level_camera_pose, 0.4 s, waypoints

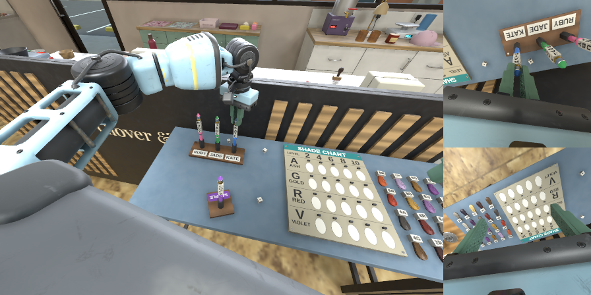R 383 207 115, 1 100 0, -92 0 38, 110. L 52 358 459, 0 100 0, -79 0 61, 12. Base. Head 22 47. Camera 1387, 0 73 68, 100 0 0
R596552279501600500408500538110 L513589365500600500421500561012 B500500500 E500500

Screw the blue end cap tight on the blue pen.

L513589365500600500422500563031
